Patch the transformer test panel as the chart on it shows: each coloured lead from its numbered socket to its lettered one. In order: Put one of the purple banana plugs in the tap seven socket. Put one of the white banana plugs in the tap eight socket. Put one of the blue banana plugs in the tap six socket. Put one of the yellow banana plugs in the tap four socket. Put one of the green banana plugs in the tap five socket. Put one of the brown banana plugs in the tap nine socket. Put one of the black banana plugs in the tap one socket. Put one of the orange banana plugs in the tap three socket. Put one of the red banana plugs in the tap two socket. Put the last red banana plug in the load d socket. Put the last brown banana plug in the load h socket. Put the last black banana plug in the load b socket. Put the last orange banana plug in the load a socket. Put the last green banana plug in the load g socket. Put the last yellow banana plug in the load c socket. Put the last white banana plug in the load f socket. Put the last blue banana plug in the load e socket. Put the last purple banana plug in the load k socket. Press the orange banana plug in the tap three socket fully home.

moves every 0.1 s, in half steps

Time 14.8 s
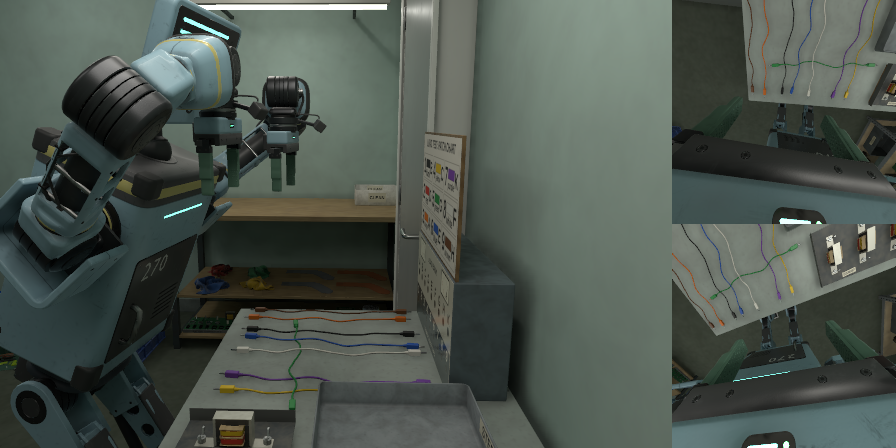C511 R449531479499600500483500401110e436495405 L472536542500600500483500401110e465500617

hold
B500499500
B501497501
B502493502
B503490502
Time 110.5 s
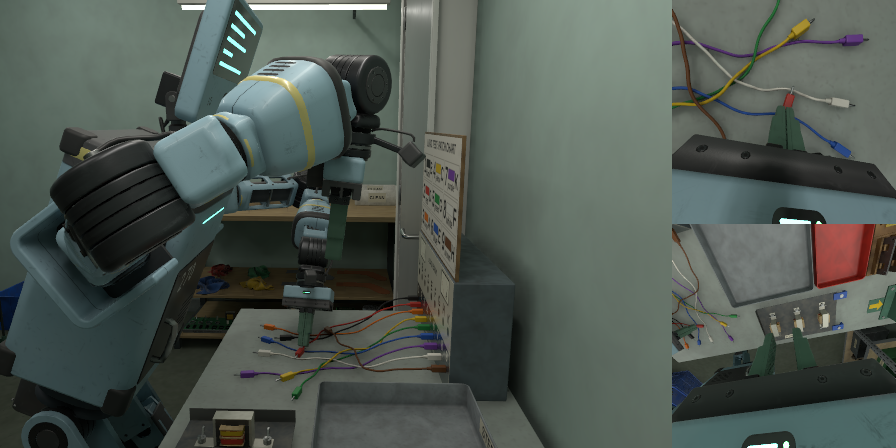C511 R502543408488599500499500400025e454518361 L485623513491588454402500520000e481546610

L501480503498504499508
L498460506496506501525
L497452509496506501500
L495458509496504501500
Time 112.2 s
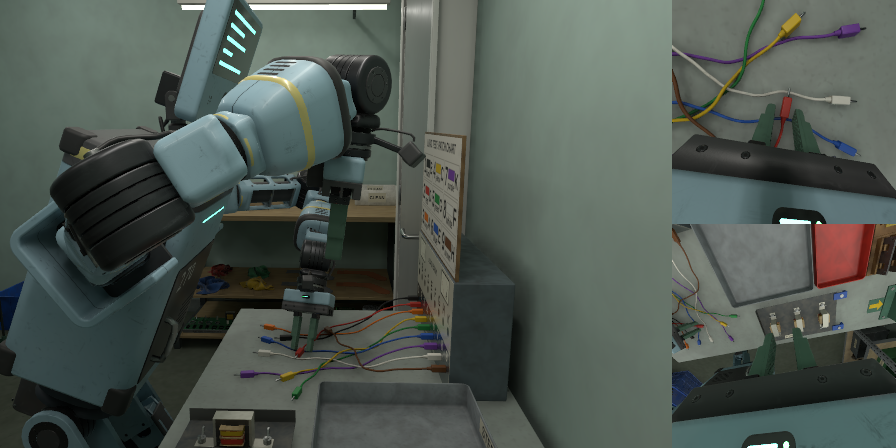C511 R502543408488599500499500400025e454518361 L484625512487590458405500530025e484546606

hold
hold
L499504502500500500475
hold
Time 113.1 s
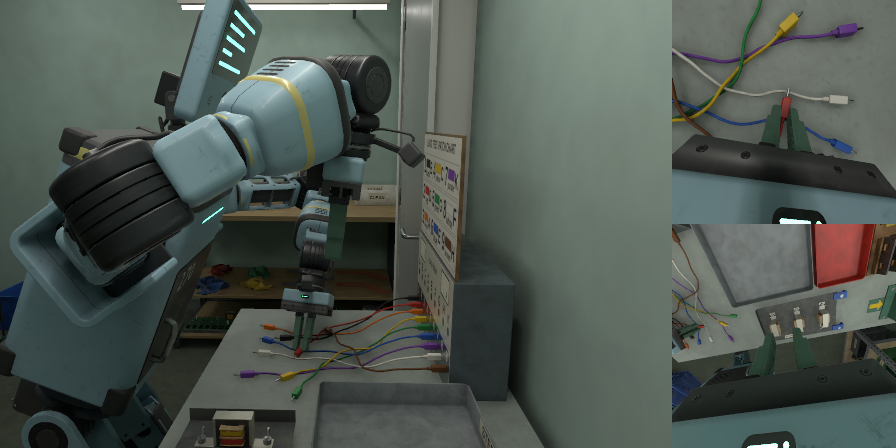C511 R501543408488599500499500400025e454518361 L483625512486590458405499530011e483546606

L506454500501498498500
L508420503500492500500
L513398506500480500500e478442522
L531392514498450499500e465436530
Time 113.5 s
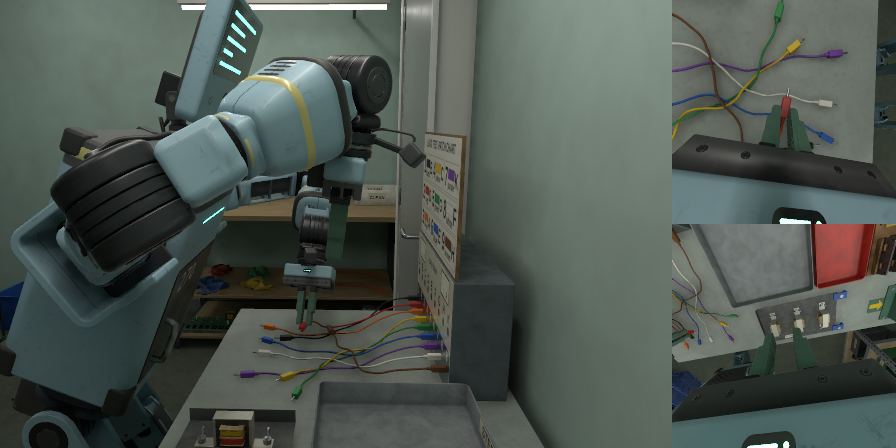C511 R502543408488599500499500400025e454518361 L486607513492590457402501519011e481538609

L549398523497422501500e456438538
L562406529496408501500
L568414531496404499500
L577434536498402499500
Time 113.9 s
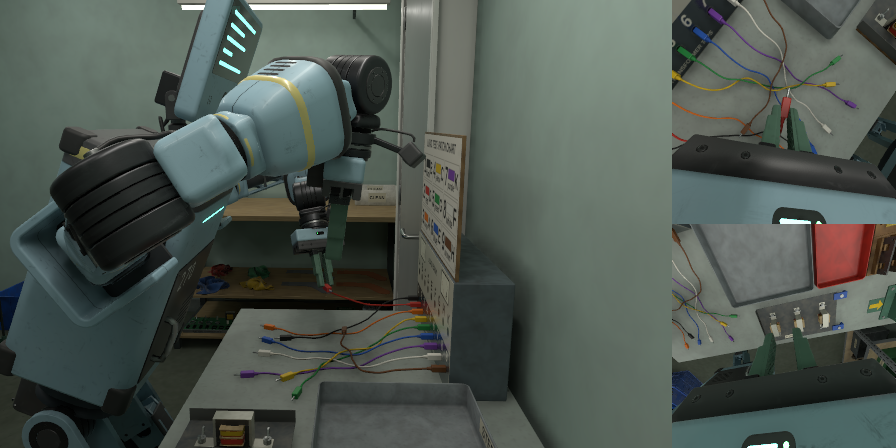C511 R502543408488599500499500400025e454518361 L500587519523588459412501453011e472526616

L588458540496402499500e497466491
L601482544496402499500
L608496548496402499500
L610504549499406497500
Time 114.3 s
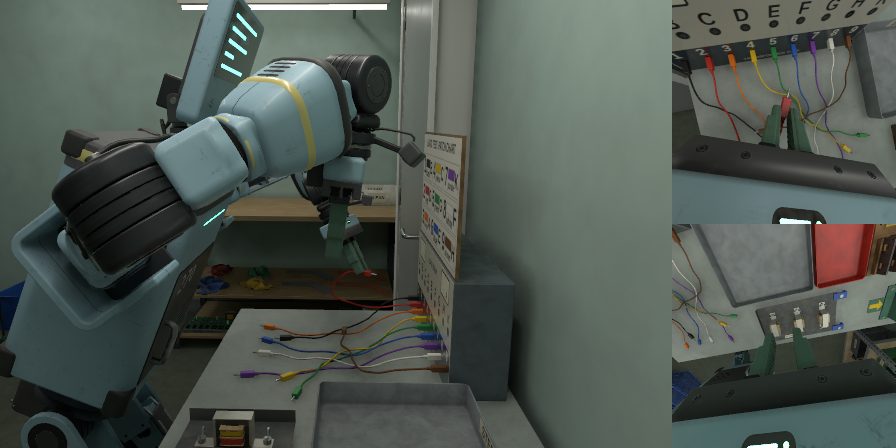C511 R502543408488599500499500400025e455518361 L521583529546587483465500406011e474522612

L605520545499414497500e543500451
L589546529499442497500e542512455
L568566512500474500500
L551556504
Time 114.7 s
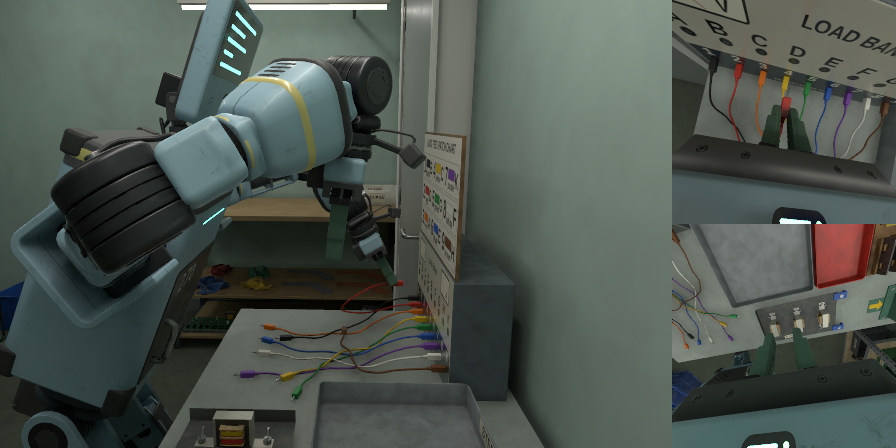C511 R502543408488599500499500400025e454518361 L539593534550587500500501400011e482524604

L538524500
L521506499
R500500500 L507504498500500500500
hold
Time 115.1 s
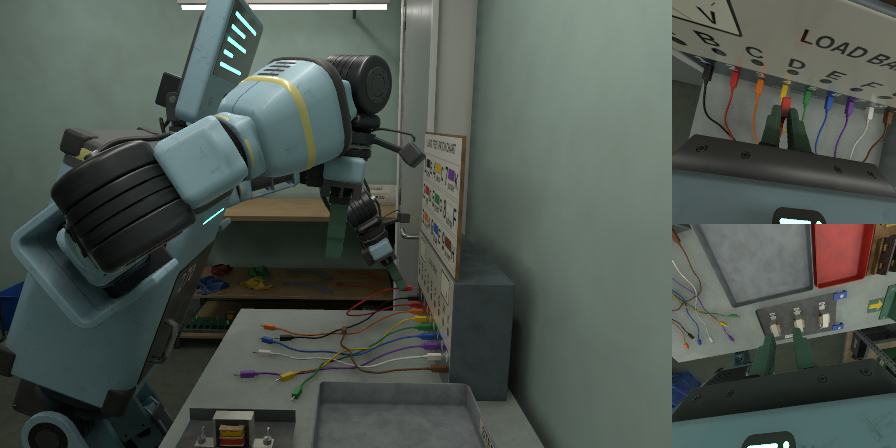C511 R502543408488599500499500400025e454518361 L543594534550587500500501400011e484527602

hold
hold
L516502501498502499500
L532504500
L527504501500502500500
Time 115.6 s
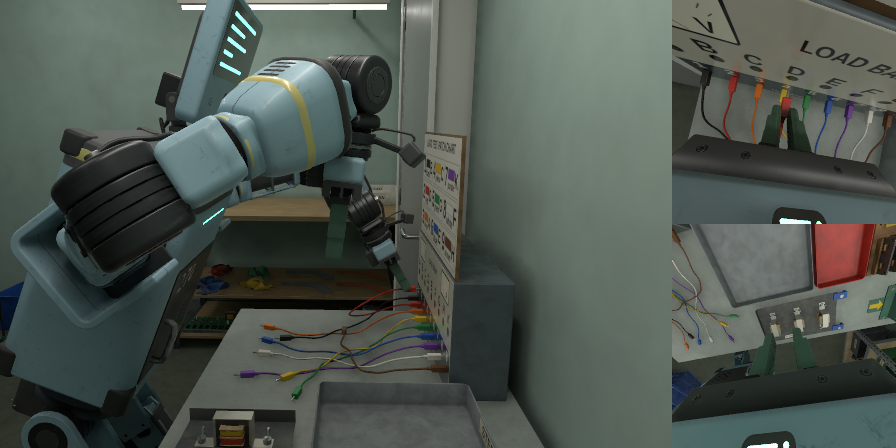C511 R502543408488599500499500400025e454518361 L546595534550587499499500400011e485528601

L515502501500502500500
L508500501
L511500499
L511502499
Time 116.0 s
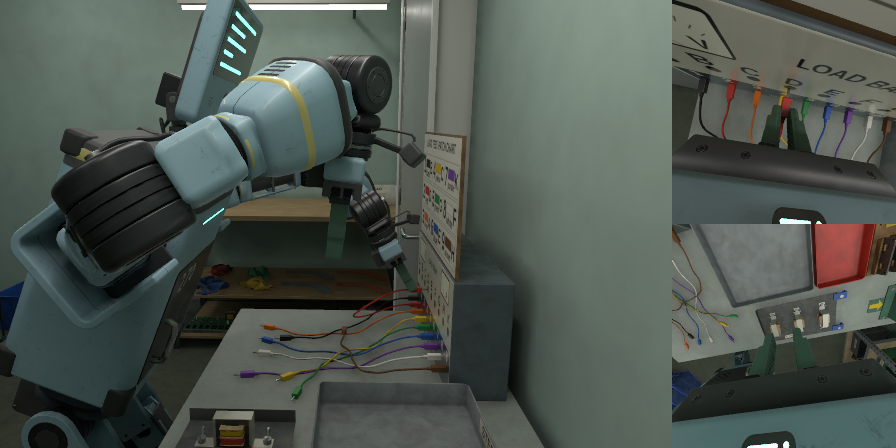C511 R502543408488599500499500400025e454518361 L549595534550587499498500400011e486528600

L511502499
L510502501
hold
hold
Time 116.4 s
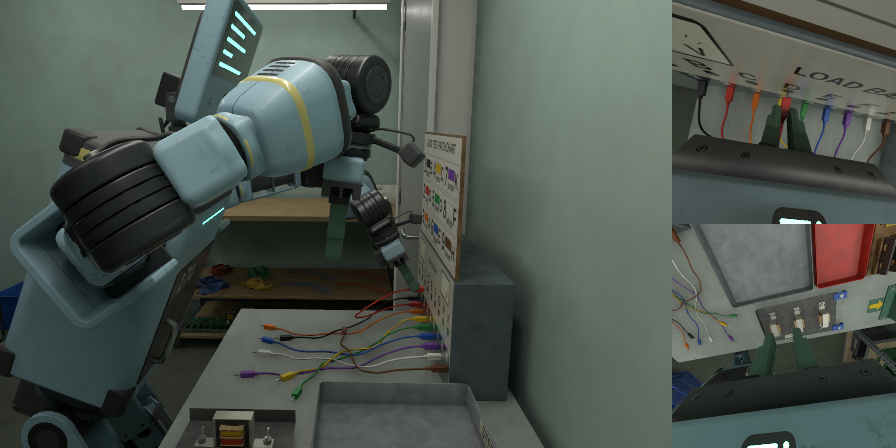C511 R502543408488599500499500400025e454518361 L550595534550587499498500400011e486529600

L512502502
L520502502e506496489
L527502502
L531504502
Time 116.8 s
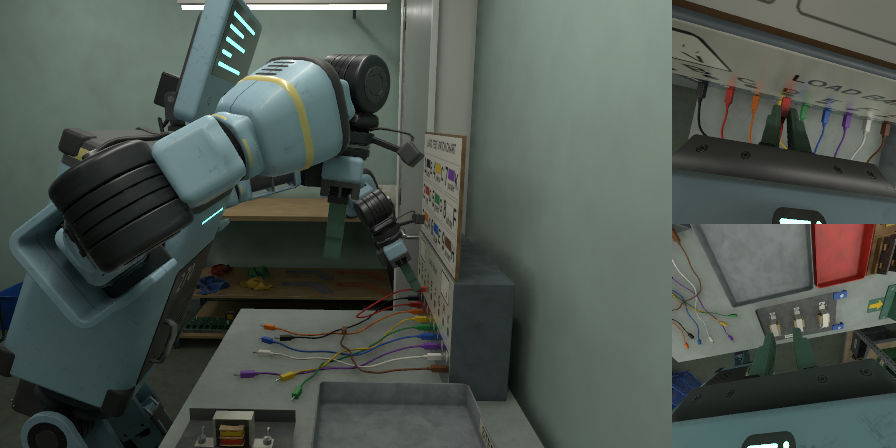C511 R501542408488599500499500400025e454518361 L552595534549587499498500400011e486528599

L529504501
L522504503
L512504502
L501504503
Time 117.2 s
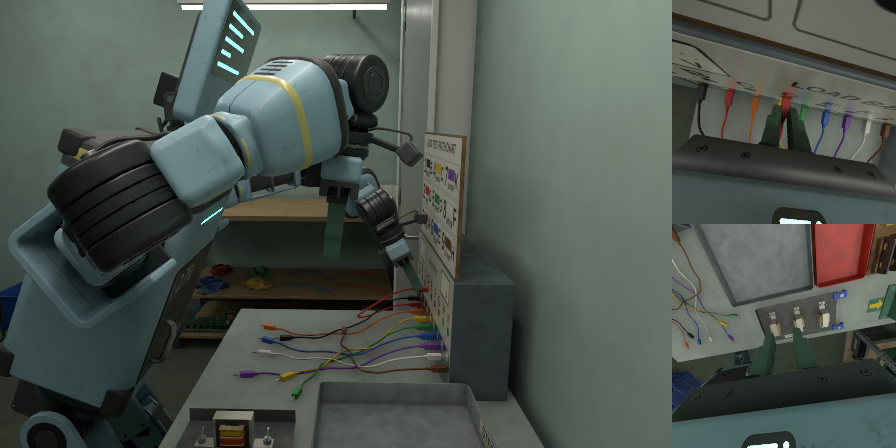C511 R501543408488599500499500400025e454518361 L552595534549587499498500400011e487528598

L497504501
hold
hold
L499502502500500500511
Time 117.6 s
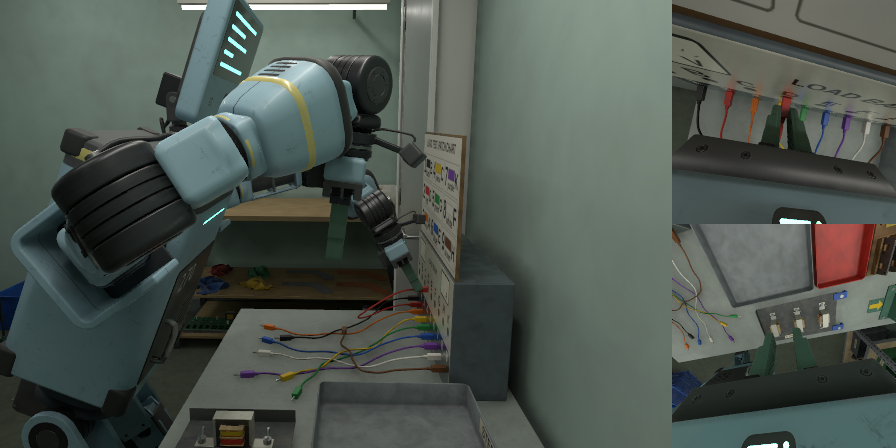C511 R502543408488599500499500400025e455518361 L552595534550586499498500400011e486528599

hold
hold
hold
L498498499
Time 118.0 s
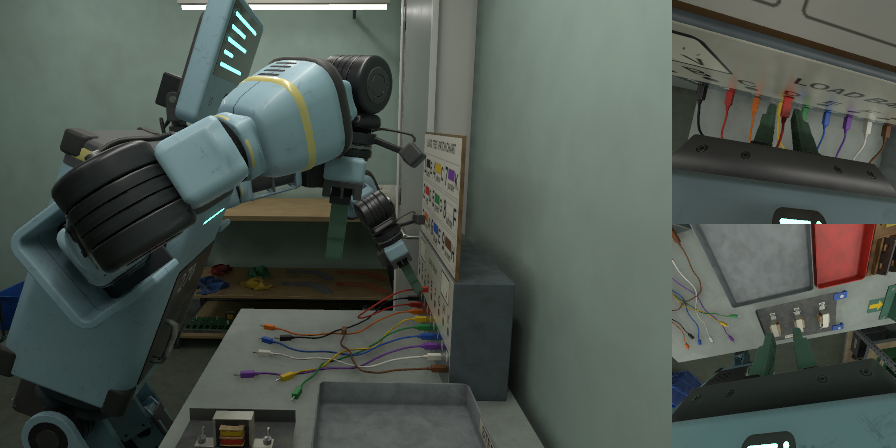C511 R502543408488599500499500400025e454518361 L552595534550586499498500400022e486528599

L487486500
L475472500500498500503
L462458500500496500500
L453456501500490500500e485466508
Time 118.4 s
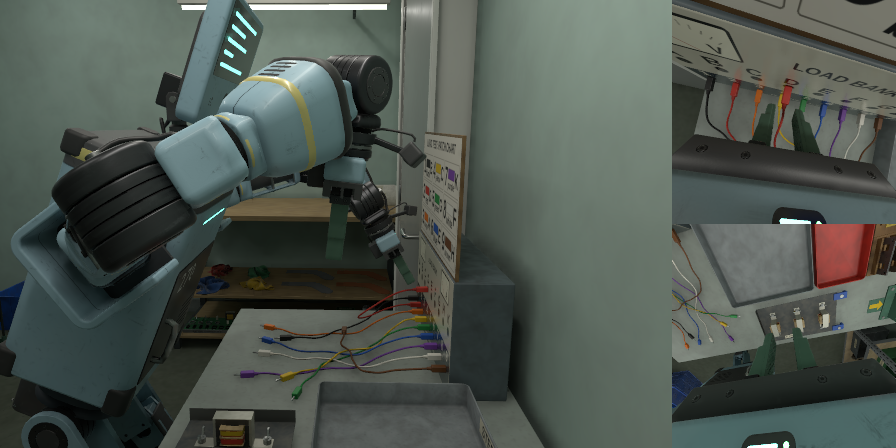C511 R502543408488599500499500400025e454518361 L546589534550586500500500400025e484526601

L441468501499462502500
L430482502501432503500
L423496502501414503500e524476447
L423498504499408502500e525480443
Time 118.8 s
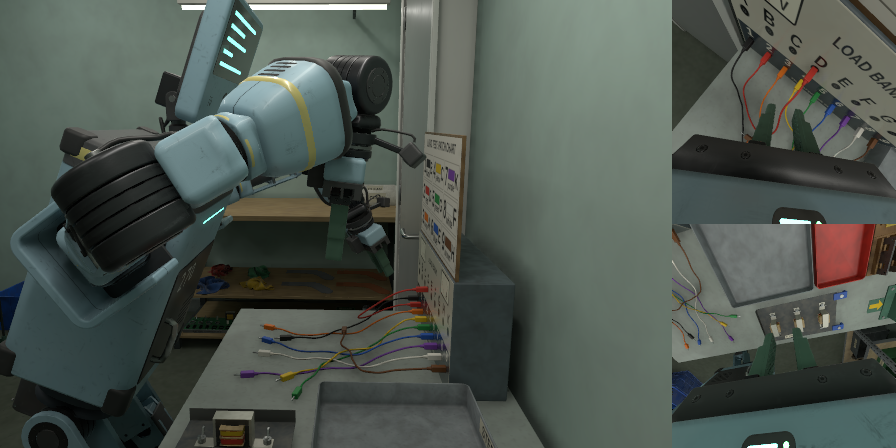C511 R502543408488599500499500400025e454518361 L531585535544587523548499412025e486519596

L422500506499404502500e524484440
L420500505501404503500
L420506505501406503500
L425512503501410503500e510484457
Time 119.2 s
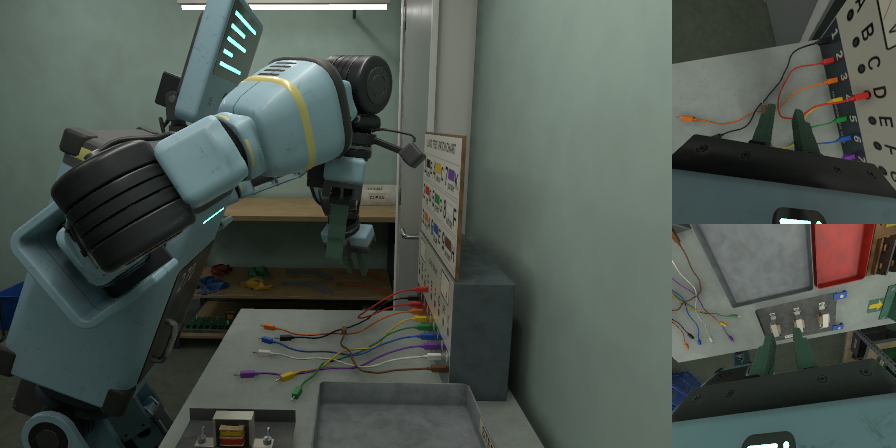C511 R502543408488599500499500400025e454518361 L514585536519587546593499463025e490518585

L441550501501428503500e513496462
L460586499500452500500e514502458
L477612499499476502500e510478432
L492604497499492502500e500446397
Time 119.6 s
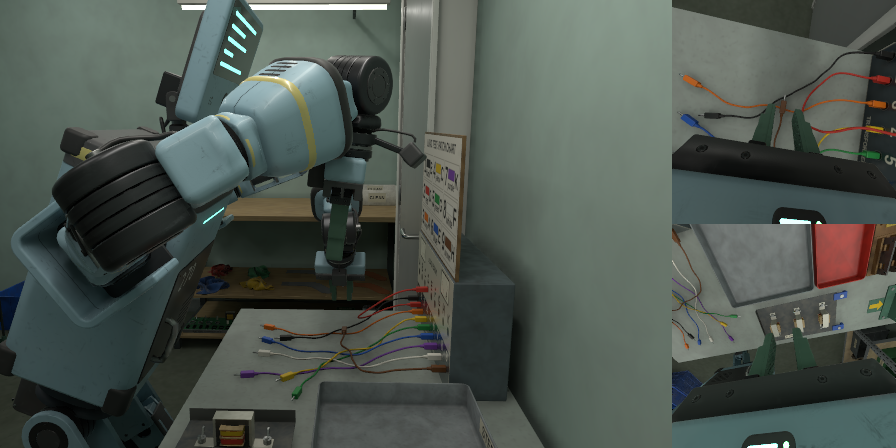C511 R502543408488599500499500400025e454518361 L507604536504587550600500493025e492515574

L496580499e498460405
L498552499e498480436
L500526500e498490468
hold
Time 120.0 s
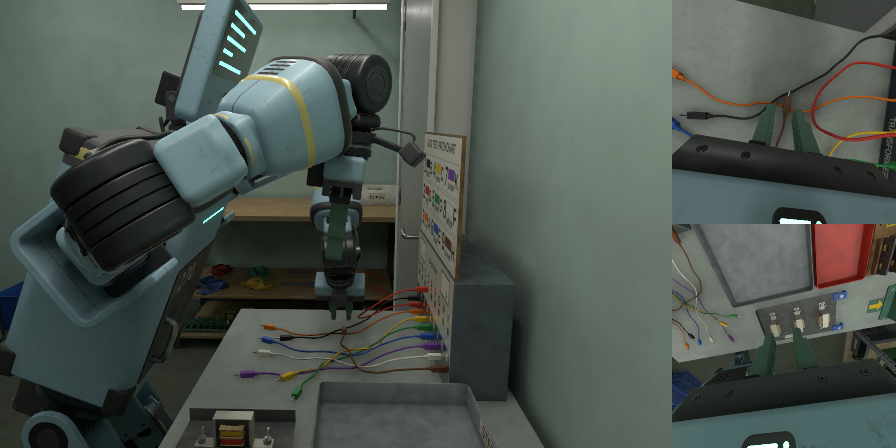C511 R502543408488599500499500400025e454518361 L507613536504587550600500493025e492509559

L499502502
hold
hold
hold
L503518509500498500497
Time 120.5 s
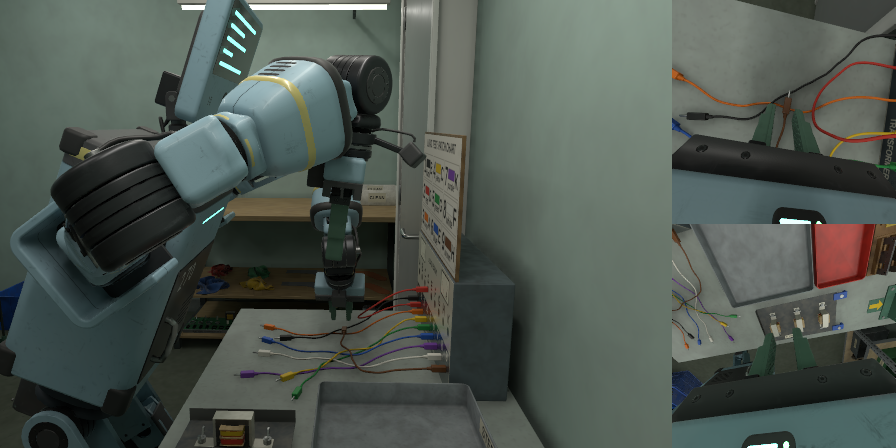C511 R502543408488599500499500400025e454518361 L507613536504587550600500493025e492509559

L508536520500496500500e508518494
L508544520e508516484
L504538512500498500500e505512472
L501528504e505512478
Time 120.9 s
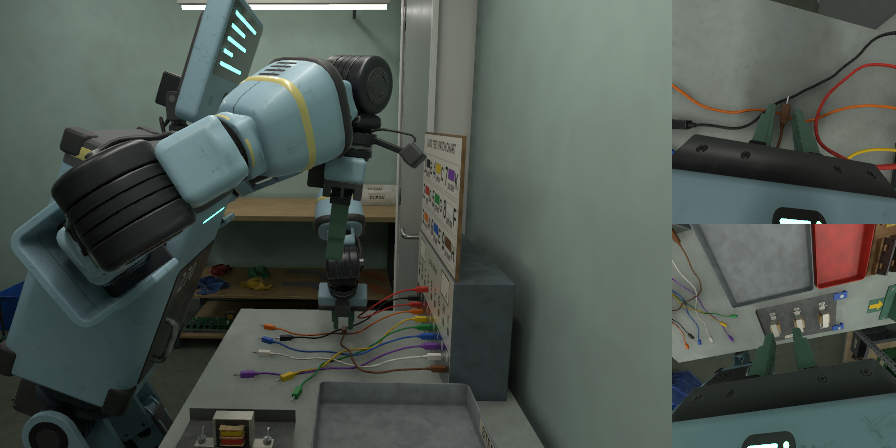C511 R502543408488599500499500400025e454518361 L508622540503587550600500495022e493512556

L501516503e504510489
L502508501
L500504500499500502500
hold
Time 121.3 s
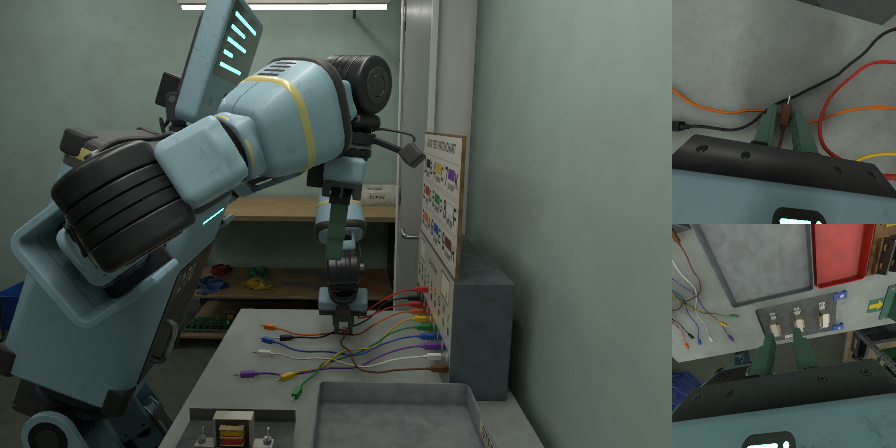C511 R502543408488599500499500400025e454518361 L509624540502587550600500495022e494513555

L500502500500500500478
hold
hold
hold
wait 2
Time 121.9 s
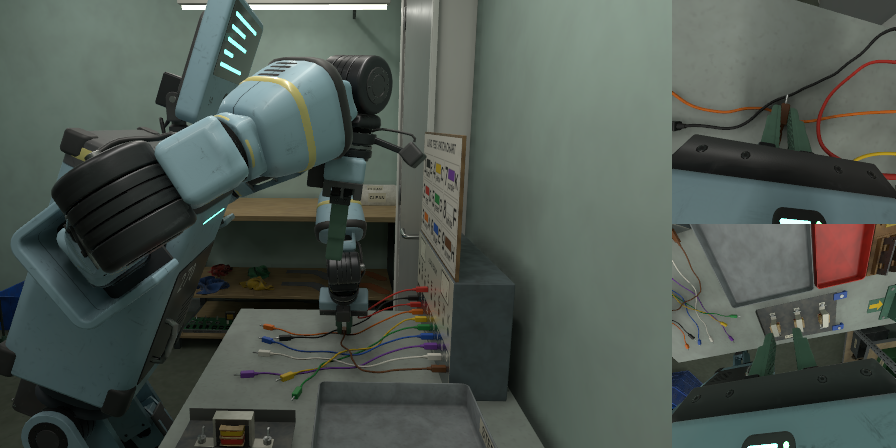C511 R502543408488599500499500400025e454518361 L509624540503587550600499495011e494513554

L496480501e496490518
L496454501e493486540
L502420501e484472560
L502398501e474456553
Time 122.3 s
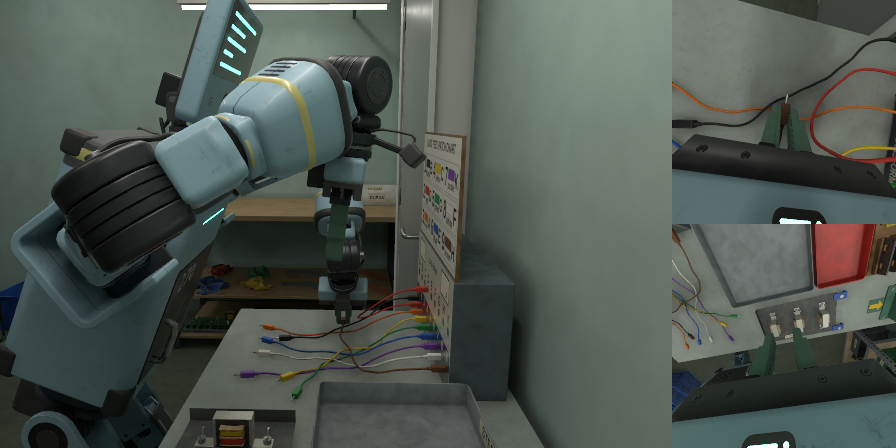C511 R502543408488599500499500400025e454518361 L508615540502587550600500495011e492510562

L504382501e463438542
L504382495502506501500e466452546
L516398471502524501500e476468522
L531422445502546501500
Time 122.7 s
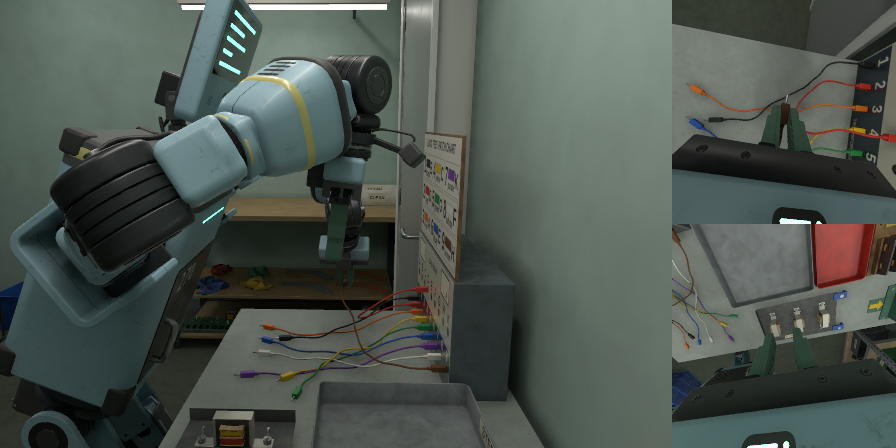C511 R502543408488599500499500400025e454518361 L510590537506587549599500488011e485499570

L543454415500568500500
L550484394498582499500
L553500389499588497500e513510449
L553500389499588497500e511510455
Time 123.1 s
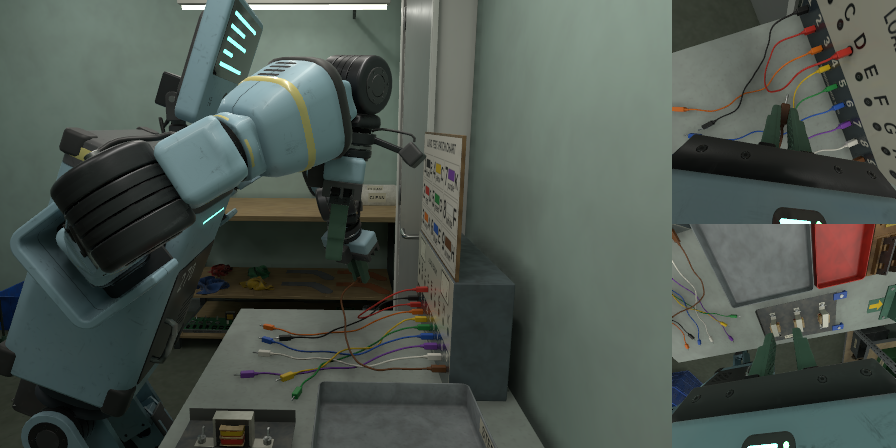C511 R502543408488599500499500400025e454518361 L520584517531587539577501437011e486499561

L553498389499588497500e511514468
L553502389498590499500e514522477
L557506390496588499500e517530480
L559514399496580499500
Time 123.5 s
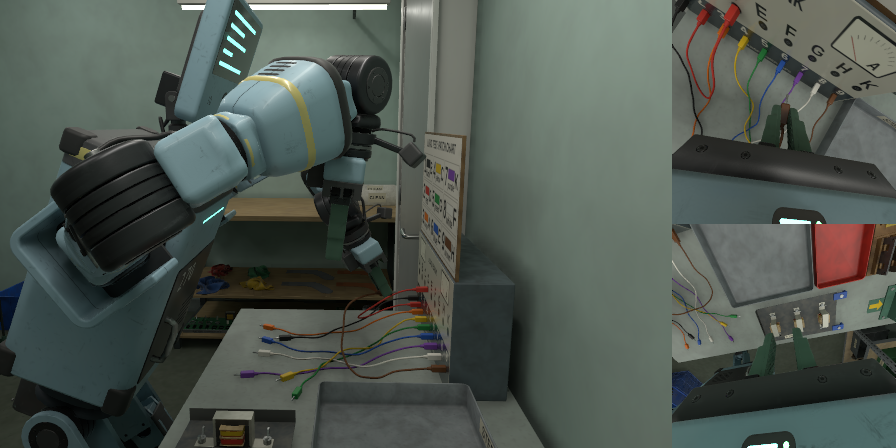C511 R502543408488599500499500400025e454518361 L531584493548587512523501403011e489503554

L558542433498554499500
L557562468498526499500
L549552491
L540524499
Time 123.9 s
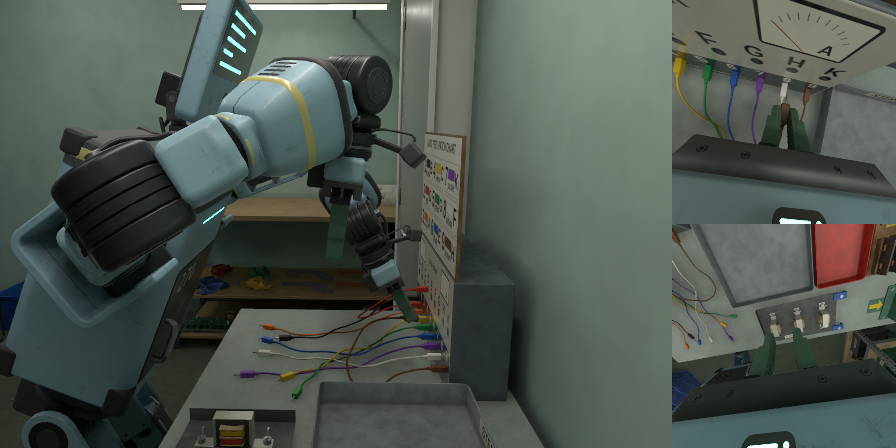C511 R502543408488599500499500400025e454518361 L541593484550587499498501400011e494514551

L523506501
hold
hold
L502500501
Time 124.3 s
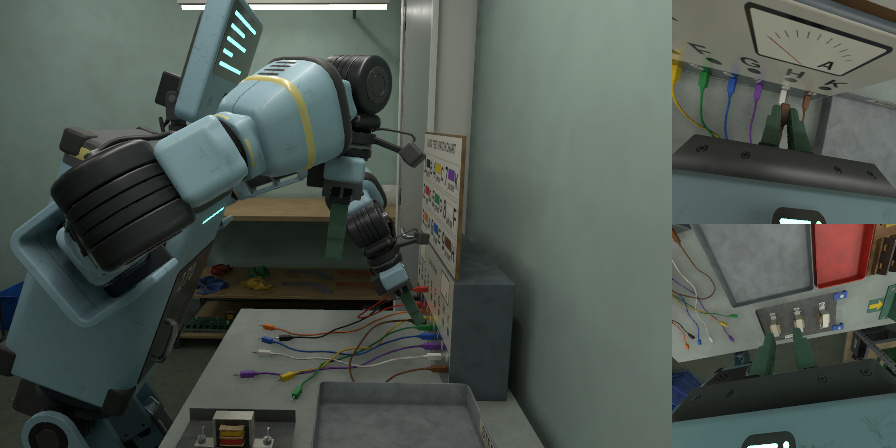C511 R502543408488599500499500400025e454518361 L545595484550587499498500400011e495516551

L502500501
hold
hold
L508496501499500497500e499496497
L516494501e496492499
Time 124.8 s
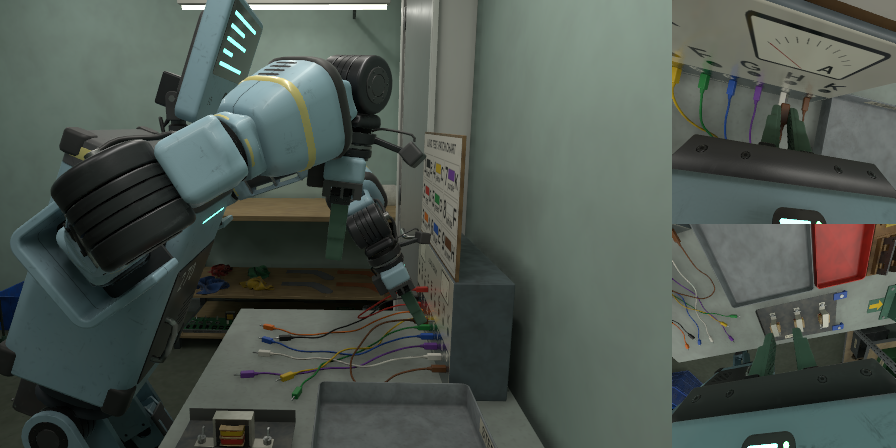C511 R502543408488599500499500400025e454518361 L547594484551586499498500400011e494516551

L516494501e499498496
L513500500e502506501
L513498500
L510502501
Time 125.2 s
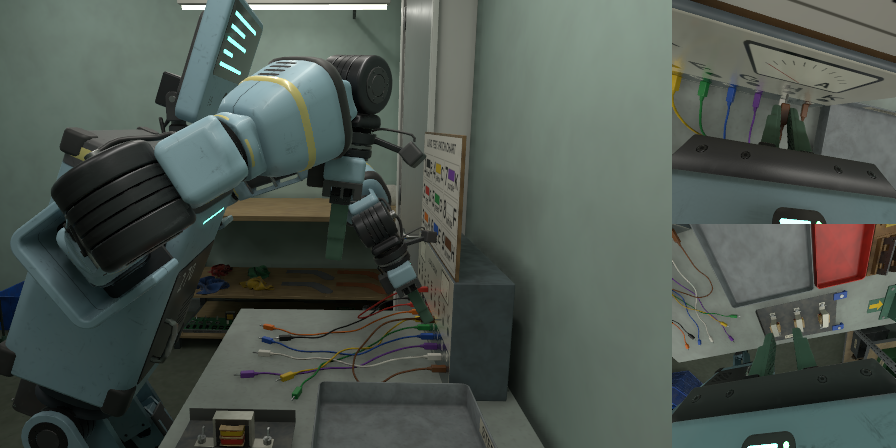C511 R502543408488599500499500400025e454518361 L550594484551586499498500400011e495516551

L506500500
hold
hold
L509500499
L519500500
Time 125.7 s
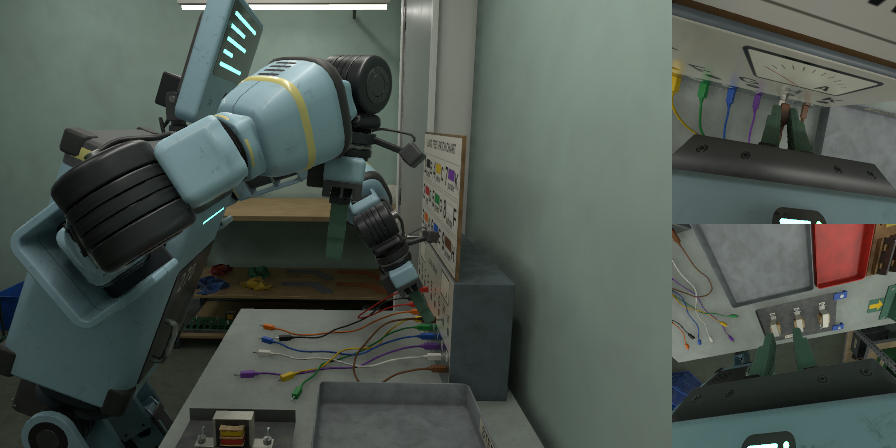C511 R502543408488599500499500400025e454518361 L550594484550586499498500400011e495517550

L527500501
L536500499
L538500500
L535502501
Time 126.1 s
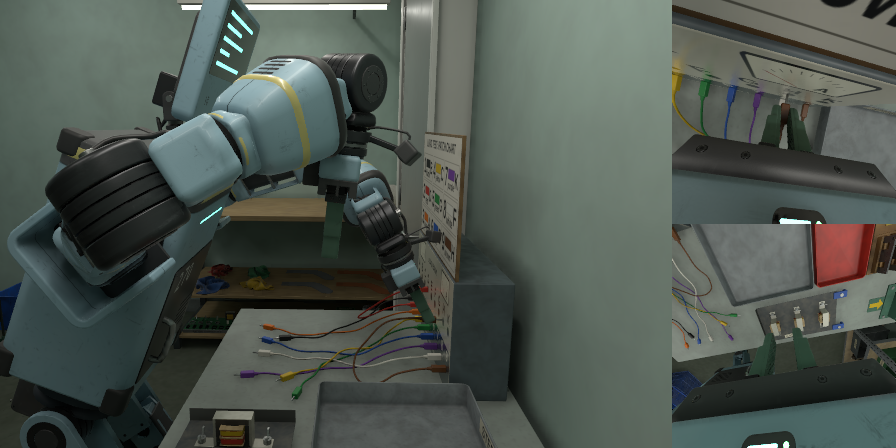C511 R500542408488599500499500400025e454518361 L550594484548588499498500400011e495518550

L525502500499500491500
L515502501
L513500500
L513500500
